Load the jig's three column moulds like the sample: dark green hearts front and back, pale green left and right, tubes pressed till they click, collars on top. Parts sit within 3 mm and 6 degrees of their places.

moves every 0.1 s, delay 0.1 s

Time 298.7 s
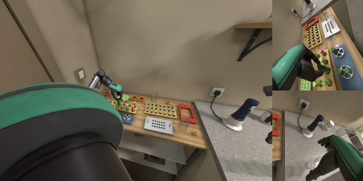C535 R626581299500600499577501563096t515488623i521606624m504606625r487607622l472604602e612546199 L469614383500600501401499514007t515470624i516441625m507456567r490459559l479460554e428587312 E551534

L524501461499540500500e481473508
L524501461498540500500e484471512
L523504462498540499500e490472515
L518513471498536499500e498479516
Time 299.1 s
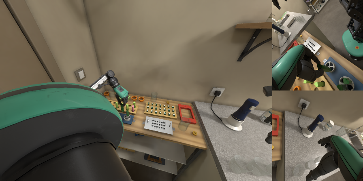C535 R626581299500600499578501563096t515488623i521606624m504606625r487607622l472604602e612546200 L479615368499600501424499565007t515470624i516441625m507456567r490459559l479460554e421575316 E551534

L512522483499530499500
L506527493499518500500
L502526499500507500500
L500517501
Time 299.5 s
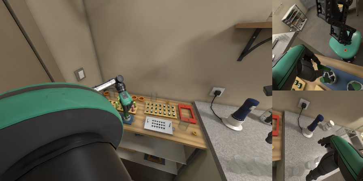C535 R626581299500600499578501563096t515488623i521606624m504606625r487607622l472604602e611546199 L482624364499600500446499584007t515470624i516441625m507456567r490459559l479460554e423573320 E551534

L500507500
Lt502493499r500499499
hold
hold
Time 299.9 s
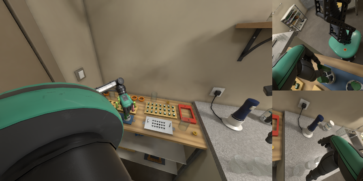C535 R626581299500600499577501563096t515488623i521606624m504606625r487607622l472604602e612546200 L482626364500600500446500584006t516470625i516441625m507456567r490458559l479460554e424573320 E551534

hold
L502500504501502501500
L503501508502503502500t500493498
L503502507502503502500
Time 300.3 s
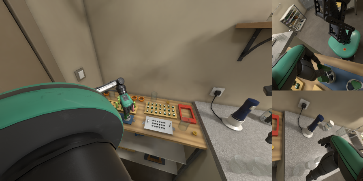C535 R626581299500600499578501563096t515488623i521606624m504606625r487607622l472604602e612546200 L483627365498600502448498585006t516470625i516441625m507456567r490458559l479460554e425572322 E551534

L501503503
L500505500
L500506500
L500508500
